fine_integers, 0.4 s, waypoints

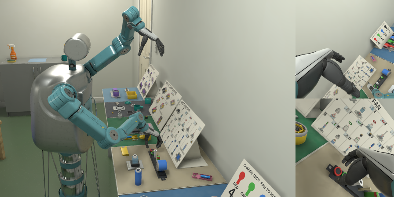R 491 77 51, 0 0 -100, 98 19 0, 46, tips 15 16 125, 24 77 125, 6 77 126. L 465 7 637, 0 0 -100, -100 0 0, 96, tips 15 12 123, 21 -106 124, 4 -106 125. Base. Camera 440 -1494 920, 1 94 -34, 100 0 2
49087,7738,5071,20044,24174,-68,4601,1519,1632,12465,2359,7735,12548,611,7730,12556,46469,674,63654,22217,-22210,3,9600,1519,1198,12310,2118,-10567,12423,409,-10621,12529,0,0,0

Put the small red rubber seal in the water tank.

49235,7818,2824,20027,24207,-22,4660,1533,1595,12469,2358,7810,12594,610,7751,12561,46483,680,63623,22216,-22206,2,9600,1519,1198,12310,2118,-10567,12423,409,-10621,12529,-2,2,0
